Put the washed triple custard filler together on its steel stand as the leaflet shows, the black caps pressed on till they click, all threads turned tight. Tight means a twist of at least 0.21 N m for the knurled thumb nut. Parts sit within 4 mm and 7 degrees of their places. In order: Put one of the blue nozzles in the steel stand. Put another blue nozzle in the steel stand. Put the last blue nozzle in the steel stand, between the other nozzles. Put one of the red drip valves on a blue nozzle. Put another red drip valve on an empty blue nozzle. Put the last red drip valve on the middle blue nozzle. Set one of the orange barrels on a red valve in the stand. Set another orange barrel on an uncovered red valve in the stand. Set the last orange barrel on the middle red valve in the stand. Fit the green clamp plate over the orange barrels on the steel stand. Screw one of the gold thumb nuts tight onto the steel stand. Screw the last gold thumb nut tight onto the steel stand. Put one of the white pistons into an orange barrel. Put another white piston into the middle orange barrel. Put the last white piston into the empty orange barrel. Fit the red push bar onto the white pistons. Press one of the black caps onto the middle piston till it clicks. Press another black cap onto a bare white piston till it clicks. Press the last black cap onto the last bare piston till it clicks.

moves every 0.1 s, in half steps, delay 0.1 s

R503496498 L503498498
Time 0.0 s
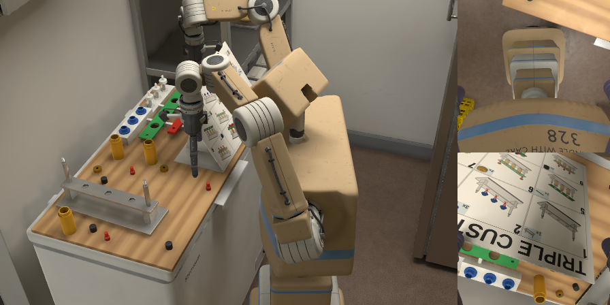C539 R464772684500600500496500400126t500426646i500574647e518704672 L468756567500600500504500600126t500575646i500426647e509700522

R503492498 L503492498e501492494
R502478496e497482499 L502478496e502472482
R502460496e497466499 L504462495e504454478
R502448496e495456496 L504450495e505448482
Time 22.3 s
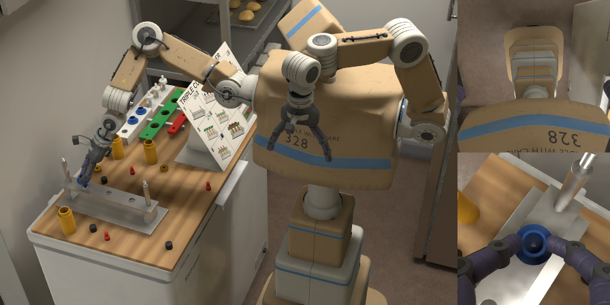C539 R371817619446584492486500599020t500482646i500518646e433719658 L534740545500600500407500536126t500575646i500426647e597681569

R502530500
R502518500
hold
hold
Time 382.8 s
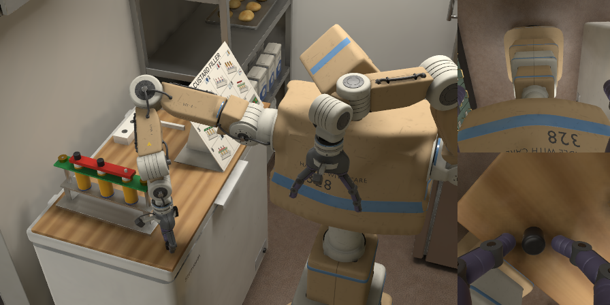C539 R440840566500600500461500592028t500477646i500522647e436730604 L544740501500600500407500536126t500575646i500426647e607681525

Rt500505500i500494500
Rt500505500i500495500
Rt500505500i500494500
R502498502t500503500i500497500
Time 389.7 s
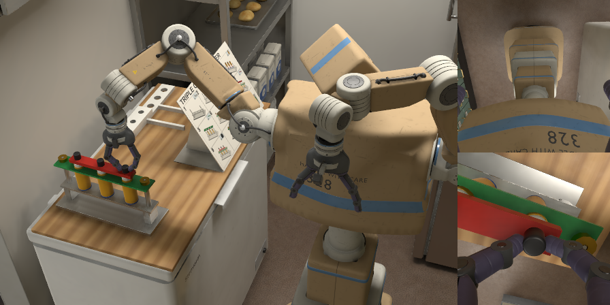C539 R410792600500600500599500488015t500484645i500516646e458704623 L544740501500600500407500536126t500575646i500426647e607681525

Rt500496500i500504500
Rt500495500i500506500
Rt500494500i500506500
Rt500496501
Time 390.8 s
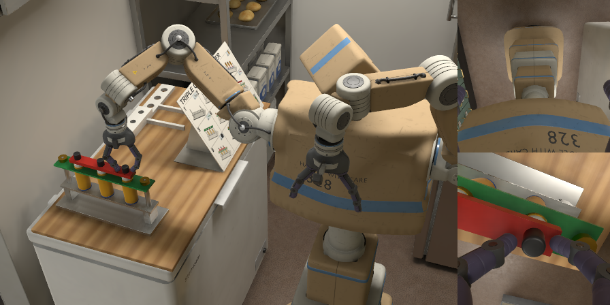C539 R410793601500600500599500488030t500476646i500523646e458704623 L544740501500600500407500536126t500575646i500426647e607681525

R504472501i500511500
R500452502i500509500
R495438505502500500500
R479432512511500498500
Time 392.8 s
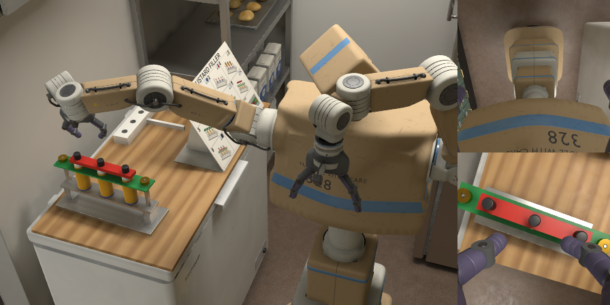C539 R388761601505591540599500488050t500466646i500533646e447707569 L544740501500600500407500536126t500575646i500426647e607681525

R499486485
R503494497
hold
hold
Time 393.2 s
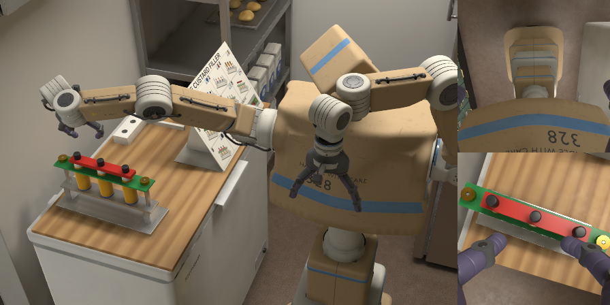C539 R388759599505590543599500487050t500466646i500533646e446709566 L544740501500600500407500536126t500575646i500426647e607681525

hold
hold
hold
hold
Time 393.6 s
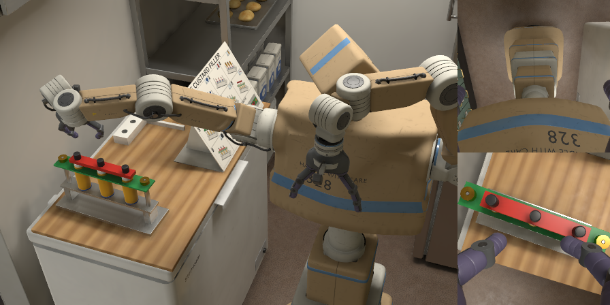C539 R388759599505590543599500488050t500466646i500533646e446709566 L544740501500600500407500536126t500575646i500426647e607681525

hold
hold
hold
hold
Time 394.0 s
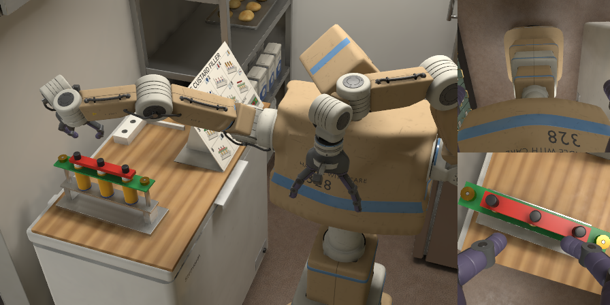C539 R388759599505590543599500488050t500466646i500533646e446708566 L544740501500600500407500536126t500575646i500426647e607681525

hold
hold
hold
hold
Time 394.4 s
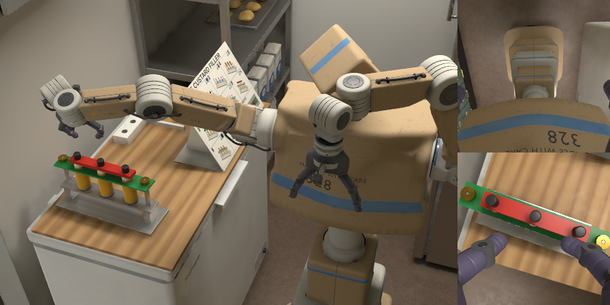C539 R388759599505590543599500488050t500466646i500533646e446708566 L544740501500600500407500536126t500575646i500426647e607681525

done
